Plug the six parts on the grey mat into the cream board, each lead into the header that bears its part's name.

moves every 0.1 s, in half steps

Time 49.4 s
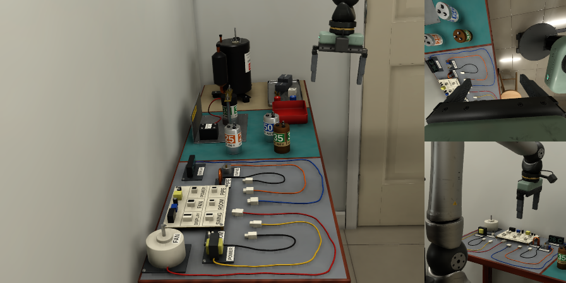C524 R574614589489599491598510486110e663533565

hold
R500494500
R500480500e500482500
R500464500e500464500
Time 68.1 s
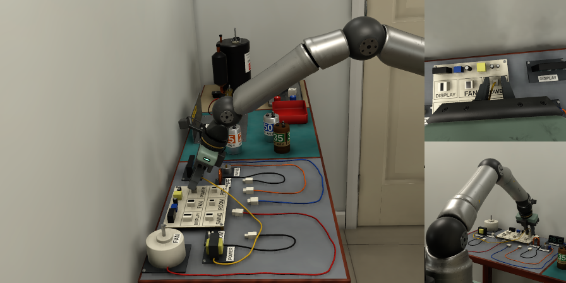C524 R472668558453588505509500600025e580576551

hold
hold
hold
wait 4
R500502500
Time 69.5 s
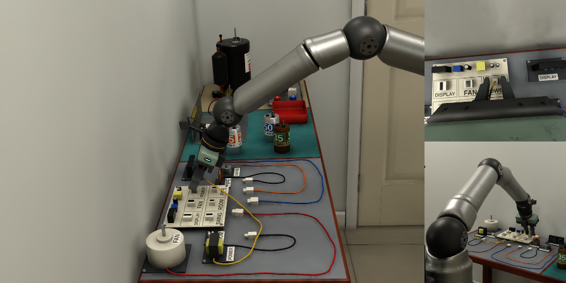C524 R473667558454589505509500600025e581574551

R543438474500500502500
R560446459500502504504
R571460443502506508500
R575480437502508510505
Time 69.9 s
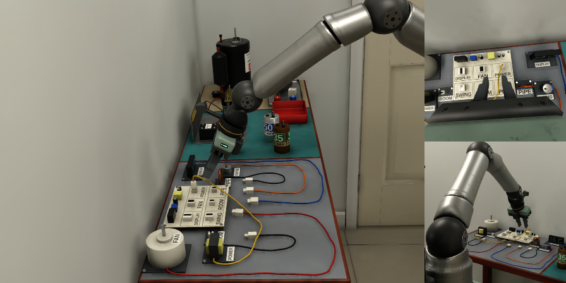C524 R485655549450587506511500599029e592559544

R575500433502508510500
R571512437502508510500
R561526443502508510500
R548536454502508510500
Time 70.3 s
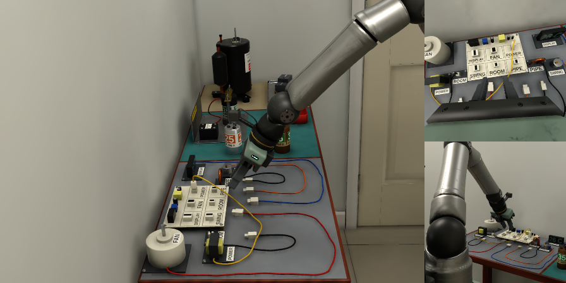C524 R500657535444582510517500599034e604553528

R531538469502506506500
R517532485502504504503
R506518496
hold
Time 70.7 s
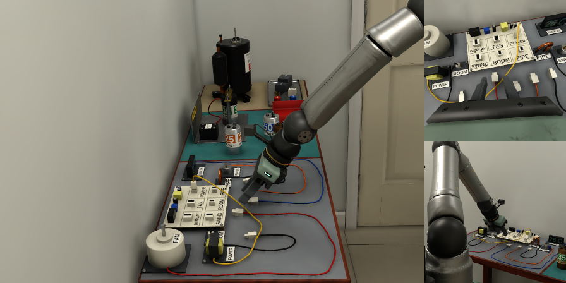C524 R505664531441580512520500598037e606556519

hold
hold
hold
R500500500
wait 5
R488506501500500500497
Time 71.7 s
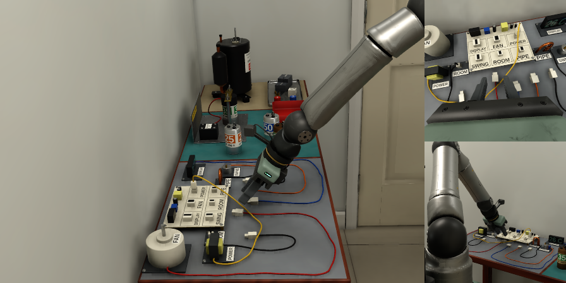C524 R505664531441580512520500598037e606556519

R478514503500500502500
R474524505502500508497
R474528503503502514500
R482530501503504516500
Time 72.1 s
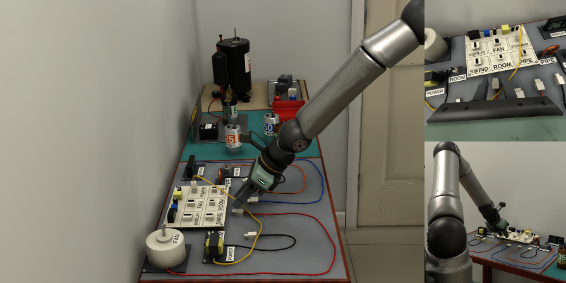C524 R500669532437576514521500598031e603562517

R492528500503502516500
R502524500
R510520498
R512512499
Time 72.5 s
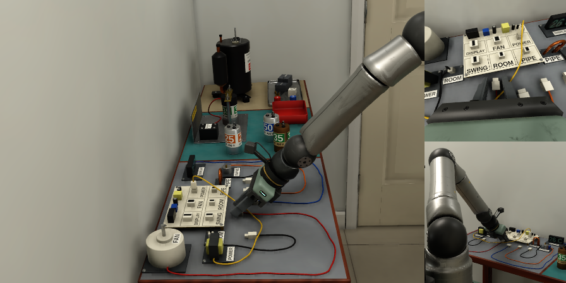C524 R499674532432571516522500598031e602568511

R510506496
R506502498
hold
hold
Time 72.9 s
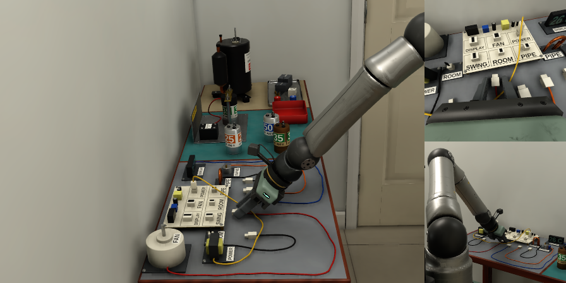C524 R501675531432571516522500598031e603568511

R500500500500502500469
hold
hold
R500500500
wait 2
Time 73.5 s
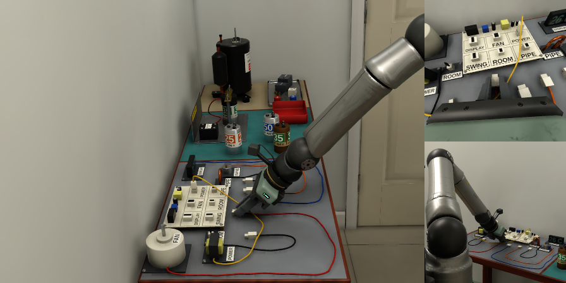C524 R501675531432571516523500597016e603568510

R498470502
R492442504494504498500
R482430505475516485500
R472434507455530474500
